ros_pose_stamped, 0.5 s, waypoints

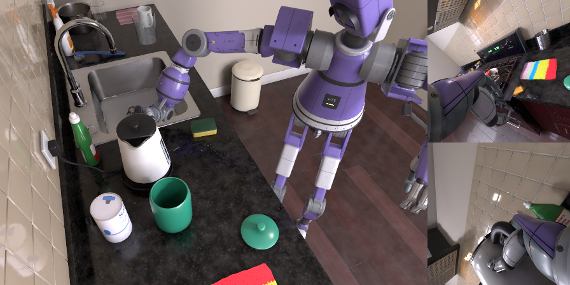R 416 -553 191, 71 61 35, 49 -78 38, 12, tips 15 12 124, 19 38 68, 6 40 66, -13 33 57. L 458 203 273, 14 0 -99, -99 0 -14, 42, tips 15 -19 124, 23 -76 125, 7 -75 126, -10 -40 66. Camera 986 -66 888, -62 -25 -74, -38 92 0
right_pose: {position: {x: 0.4164, y: -0.5527, z: 0.1914}, orientation: {x: -0.483, y: -0.306, z: -0.812, w: 0.119}}
right_gripper: {position: 0.0120}
right_thumb: {thumb_x: 0.0154, thumb_y: 0.0120, thumb_z: 0.1241}
right_index: {index_x: 0.0189, index_y: 0.0380, index_z: 0.0680}
right_middle: {middle_x: 0.0064, middle_y: 0.0400, middle_z: 0.0655}
right_ring: {ring_x: -0.0129, ring_y: 0.0326, ring_z: 0.0569}
left_pose: {position: {x: 0.4584, y: 0.2033, z: 0.2731}, orientation: {x: -0.706, y: 0.705, z: -0.053, w: 0.050}}
left_gripper: {position: 0.0417}
left_thumb: {thumb_x: 0.0149, thumb_y: -0.0185, thumb_z: 0.1243}
left_index: {index_x: 0.0234, index_y: -0.0756, index_z: 0.1254}
left_middle: {middle_x: 0.0065, middle_y: -0.0749, middle_z: 0.1256}
left_ring: {ring_x: -0.0099, ring_y: -0.0402, ring_z: 0.0660}

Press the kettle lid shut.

right_pose: {position: {x: 0.4206, y: -0.5581, z: 0.1835}, orientation: {x: -0.474, y: -0.315, z: -0.815, w: 0.109}}
right_gripper: {position: 0.0141}
right_thumb: {thumb_x: 0.0146, thumb_y: 0.0123, thumb_z: 0.1242}
right_index: {index_x: 0.0179, index_y: 0.0417, index_z: 0.0647}
right_middle: {middle_x: 0.0066, middle_y: 0.0419, middle_z: 0.0601}
right_ring: {ring_x: -0.0090, ring_y: 0.0378, ring_z: 0.0570}
left_pose: {position: {x: 0.4577, y: 0.2042, z: 0.2733}, orientation: {x: -0.706, y: 0.705, z: -0.053, w: 0.049}}
left_gripper: {position: 0.0416}
left_thumb: {thumb_x: 0.0147, thumb_y: -0.0189, thumb_z: 0.1244}
left_index: {index_x: 0.0233, index_y: -0.0755, index_z: 0.1260}
left_middle: {middle_x: 0.0065, middle_y: -0.0751, middle_z: 0.1256}
left_ring: {ring_x: -0.0099, ring_y: -0.0402, ring_z: 0.0661}
